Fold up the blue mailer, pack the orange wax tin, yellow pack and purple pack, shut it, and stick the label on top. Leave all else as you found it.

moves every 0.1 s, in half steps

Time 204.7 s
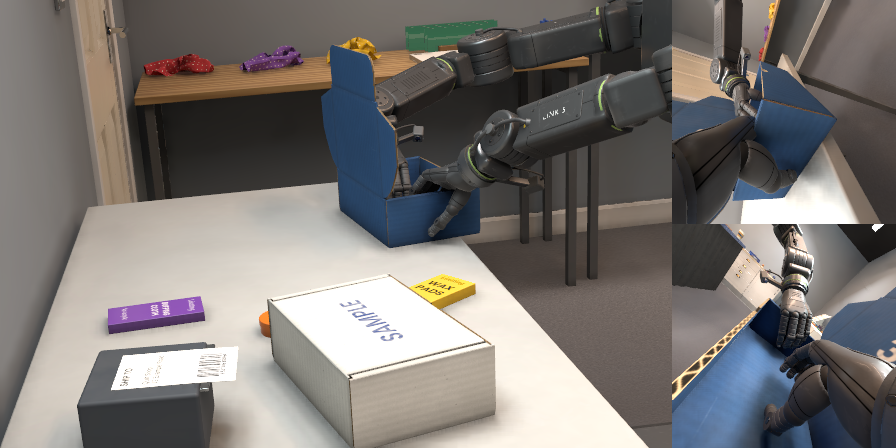C518 R515619632505594467514467407046t513511600i517570605m503570605r490570602l477572591e562571714 L525618604450586495534514407009t510474604i517453604m504451604r489449602l477446592e599554533

L494468496501504486500t500504499i500495500m500494500r500495500l500495500e487432519
L496454500501502476500t501510500i500488501m500489501r500490500l500490500e485426525
L496444502502502466500t502514500i500483501m500484501r500487500l500487500
L498424506506504454500t502516501i500481501m500483501r500488501l500487500
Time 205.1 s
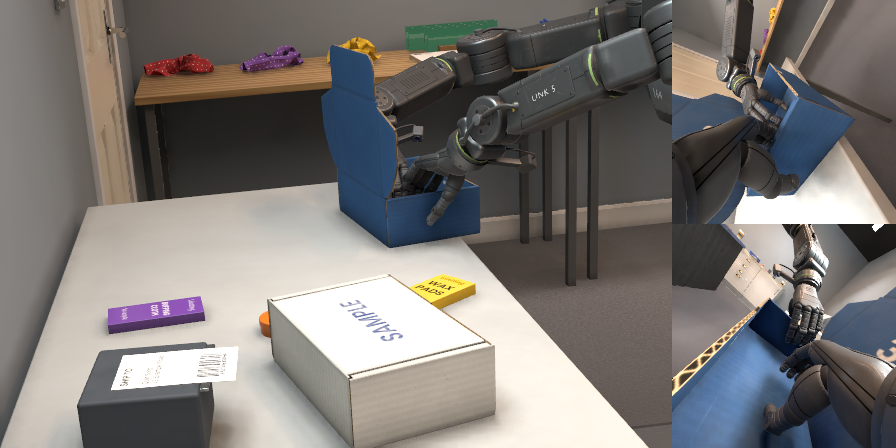C518 R515619632505594467514467407046t514511600i517570605m503570605r490570602l477572591e562571715 L524613603458590496533511406023t510479604i517444605m504442605r489441602l477439592e597543536

L504408508513506445500t502512500r500489500l501491500
L512406493523498447500
L522416467528484457500l500497500e525494479
L527436435532466472500
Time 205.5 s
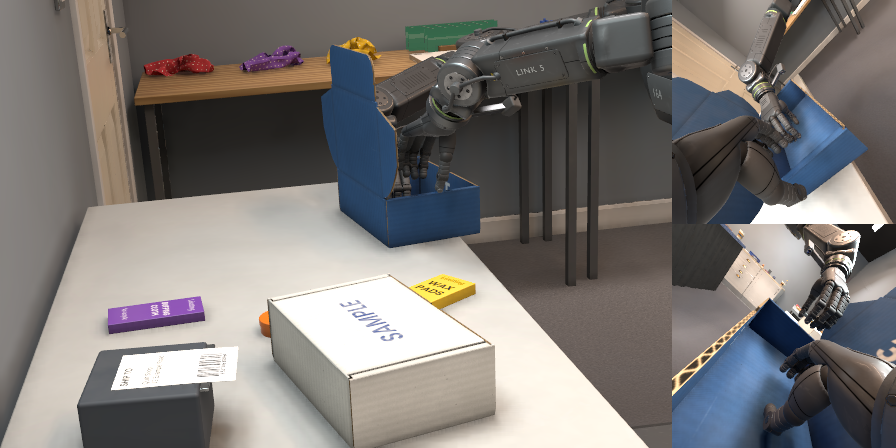C518 R515619632505594467514467407046t514511600i517570605m503570605r490570602l477572591e562571715 L526597602487599505537509408052t512493604i518429605m503428605r489428602l477427592e598543536

L532452414531454480500
L535462404533446486500
L535466400533444488500
L511472404527452489500
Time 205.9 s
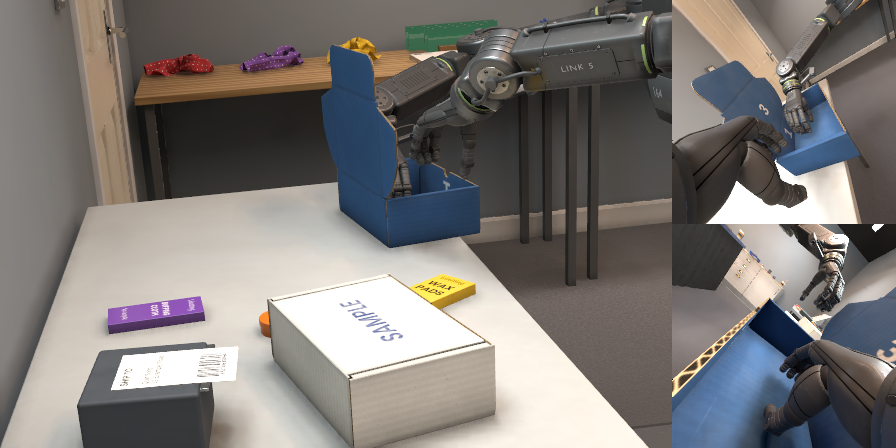C518 R515619632505594467514467407047t514511600i517570605m503570605r490570602l477572591e562571715 L531590589493598519559519422053t512494604i518428605m503428605r489428602l477426592e613543526

L476478413520464491500e531508484
L429488430e473504513
L397494449504490498500e432504535
L395498487e413502548
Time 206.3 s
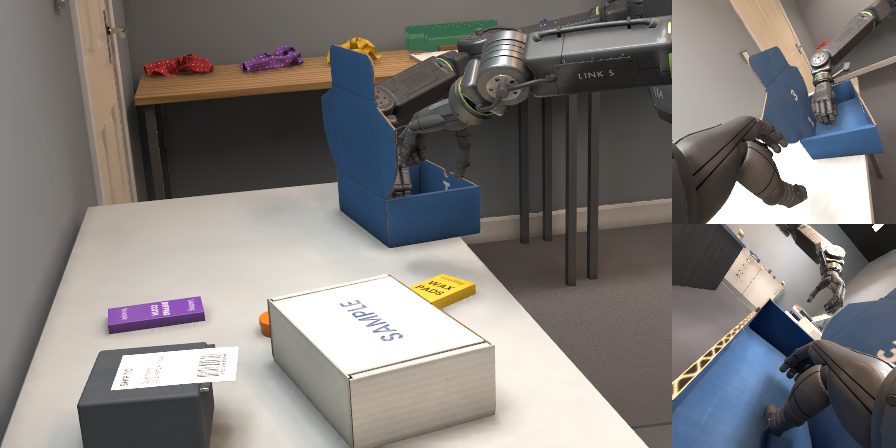C518 R515618632505594467514467407047t513510600i517570605m503570605r490570602l477572591e562571714 L524587574493595529575524438053t512494604i517428605m503428605r489428602l477426592e613545525

L415500522
L448500535
L474500529
hold
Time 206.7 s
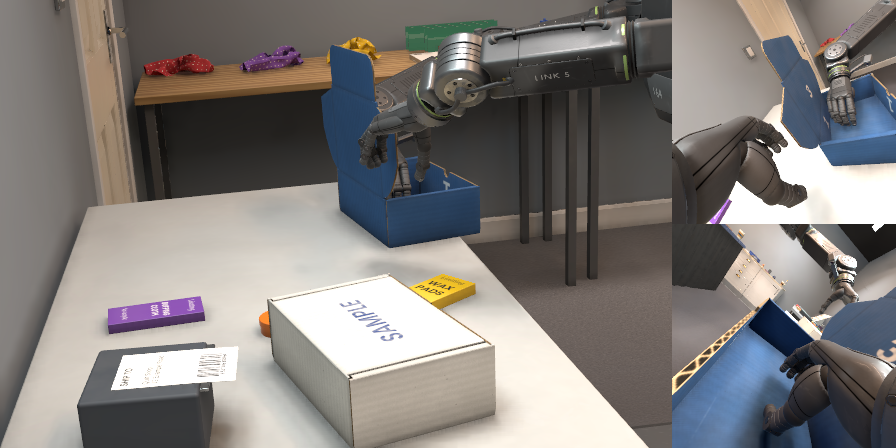C518 R515619632505594467514467407047t514511600i517570605m503570605r490570602l477572591e562571714 L512587577493596529575524438053t512494604i517428605m503428605r489428602l477426592e603545531

hold
L500500502500500500500
hold
hold
L521500515
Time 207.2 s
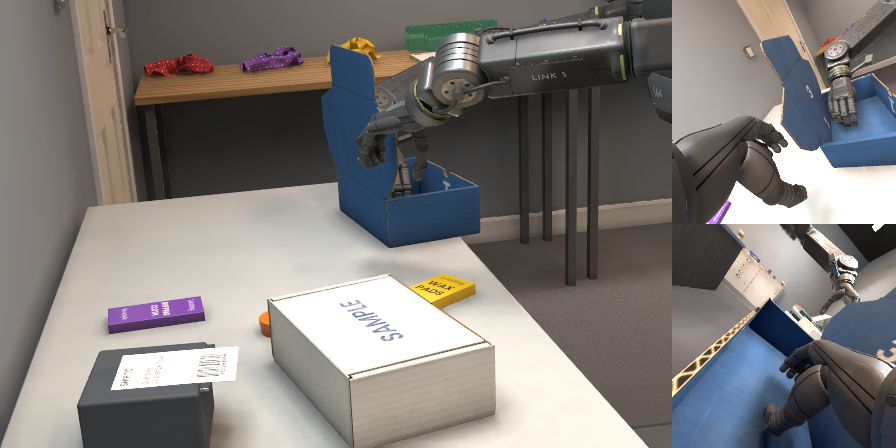C518 R515619632505594467514467407047t514510600i517570605m503570605r490570602l477572591e562571715 L512587577493596529575524438053t512494604i517428605m503428605r489428602l477426592e603545532

L541502526500498500500
L558504533
L562506533
L560508541e531488484
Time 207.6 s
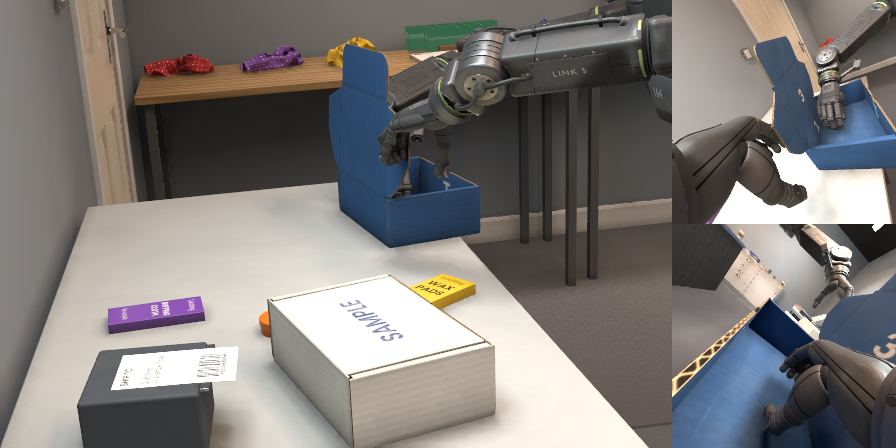C518 R515618632505594467514467407047t514510600i517570605m503570605r490570602l477572591e562571714 L520587581492596529575524439053t512494604i517428605m503428605r489428602l477426592e608544528

L551508551e518482493
L537502562498496500500
L520498569496488502500
L504494570492478506500i502497501
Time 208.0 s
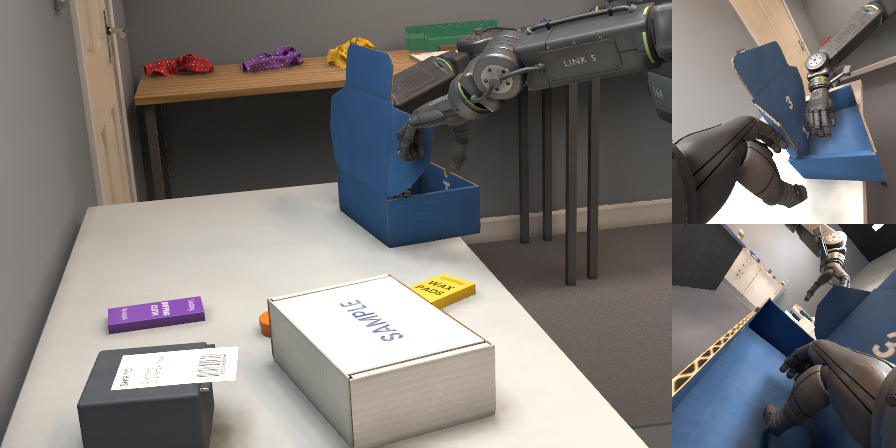C518 R515618632505594467514467407047t514510600i517570605m503570605r490570602l477572591e562571714 L527588591491596527578524442051t512494604i517431605m503428605r489428602l477426592e611539528

L495492568491470510500e473412549
L489492562491466512500i502495500e471408559
L487494557493466512500e470448546
L483496553493464512500e465502524
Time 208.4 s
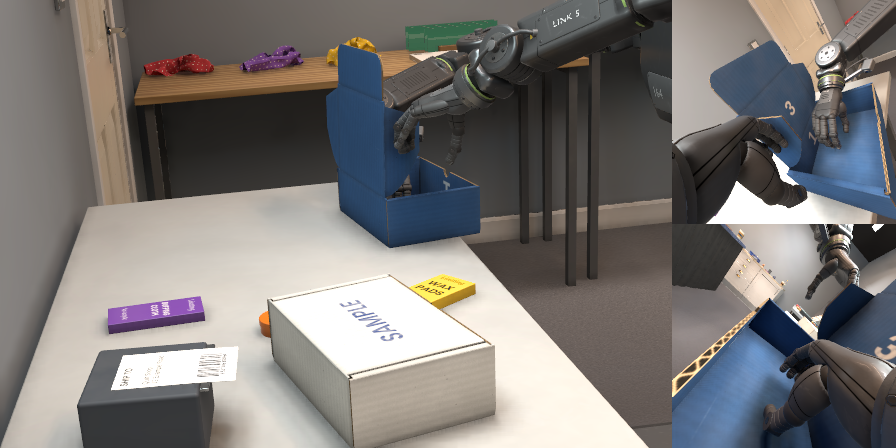C518 R515618632505594467514467407047t514510600i517570605m503570605r490570602l477572591e562571714 L525587600481596519586526456053t512494604i518428605m503428605r489428602l477426592e607526535

L474496547495458514500i501496500
L464496540497452518500
L460498538499450518500
L458502536497452520500m500498500
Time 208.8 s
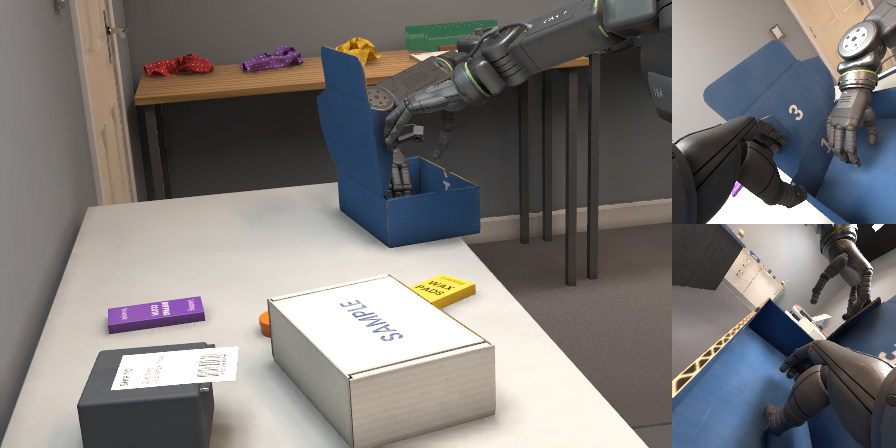C518 R515618632505594467514467407047t514510600i517570605m503570605r490570602l477572591e562571714 L520587606471595512592531476053t512494604i518426606m503430605r489428602l477426592e600532538

L456504532497452520500i500501500
L453504522495458518500m501497500
L449504511497468514500i499502500e453512550
L458502504497480510500m501496500
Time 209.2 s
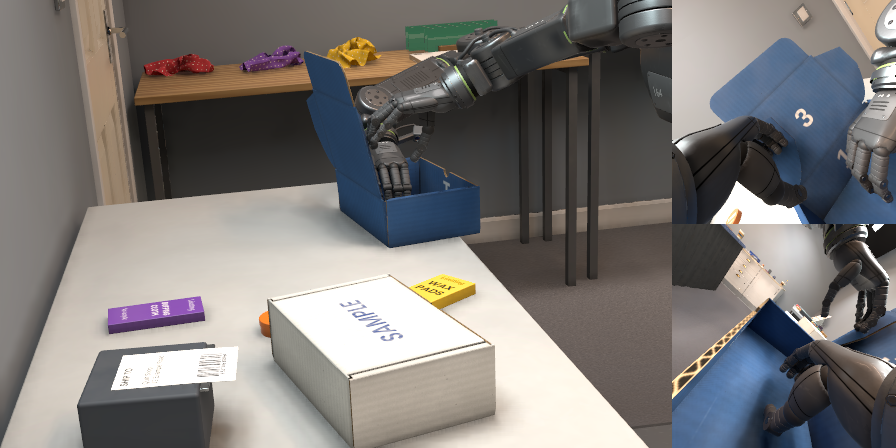C518 R515619632505594467514467407047t514511600i517570605m503570605r490570602l477572591e562571714 L512588609459591501591541499053t512494604i518427606m504430605r489428602l477426592e591535546

L474502501
Lm500495500
L496500500
hold
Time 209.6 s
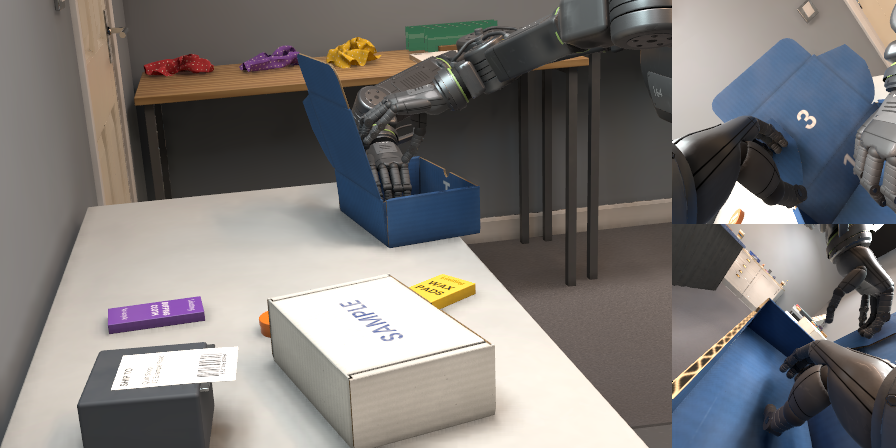C518 R515619632505594467514467407047t513511600i517570605m503570605r490570602l477572591e562571714 L510588609458591500591542501053t512494604i518427606m504429605r489428602l477426592e589535549

Lm499495500
hold
hold
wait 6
L512498499500506496500
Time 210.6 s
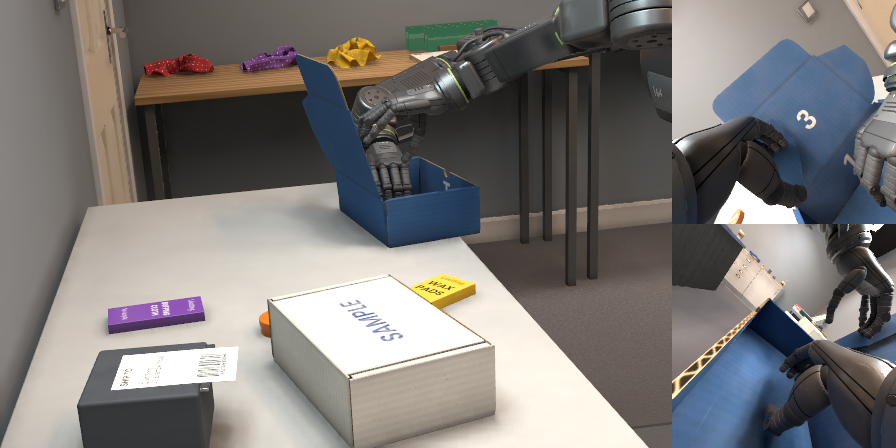C518 R515619632505594467514467407047t514511600i517570605m503570605r490570602l477572591e562571714 L509588609458591500591542501054t512494604i518427606m503428605r489428602l477426592e589535549

L534496496502518492500
L553494489503534486500
L559492477505550480500m500499500e567480437
L556494467503558478500
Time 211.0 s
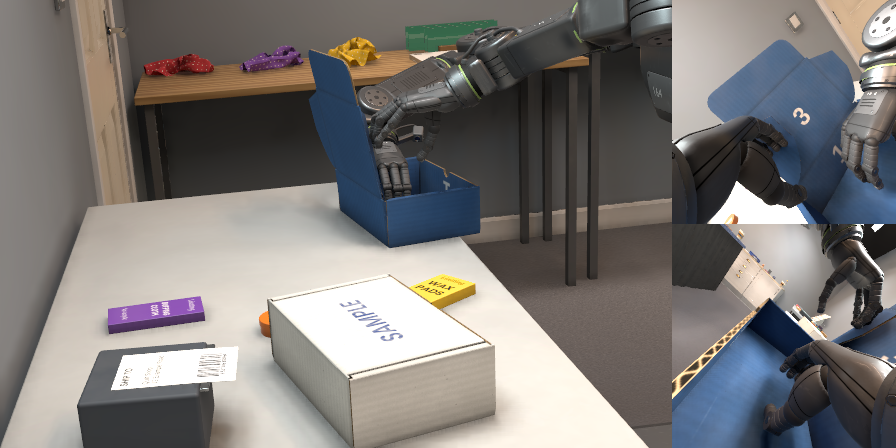C518 R515619632505594467514467407047t514511600i517570605m503570605r490570602l477572591e562571714 L516588608464593507592537487055t512494604i518428606m503425605r489428602l477426592e595534542

L552494459503564478500m500501500e573474448
L545496452505562478500e564482455
L533498448509556482500m500501501e552504459
L525498443513548487500m500502500e542544454
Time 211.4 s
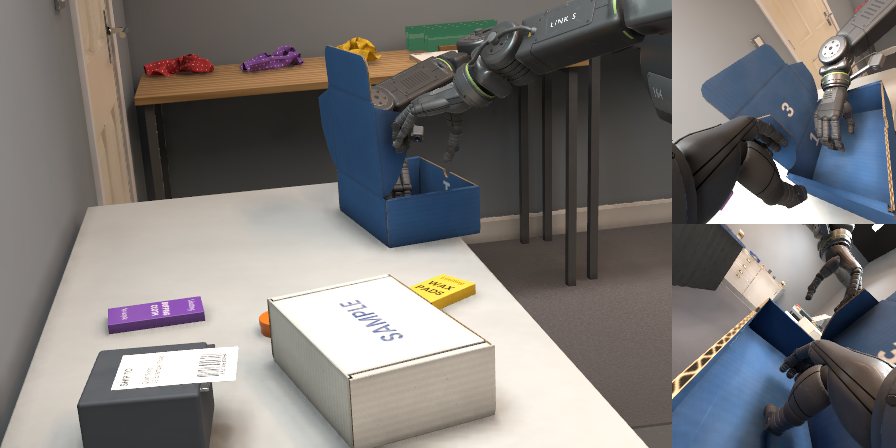C518 R515619632505594467514467407047t514511600i517570605m503570605r490570602l477572591e562571714 L525588601481597518586525456054t512494604i518428606m503426605r489428602l477426592e606531534

L523498433511534491500e545570448
L526498427508522494500e551566451
L521500443
hold
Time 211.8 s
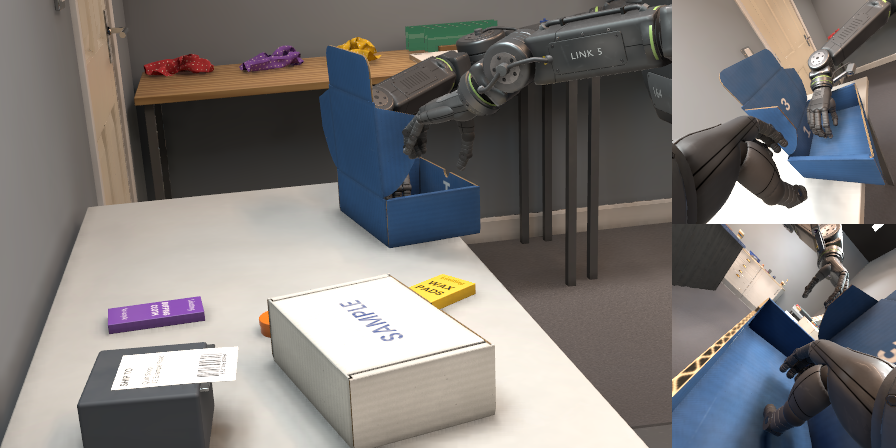C518 R515618632505594467514467407047t514510600i517570605m503570605r490570602l477572591e562571715 L529587590488596526580525445054t512494604i518428606m503428605r489428602l477426592e614541526

L504500492
hold
hold
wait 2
L502498504
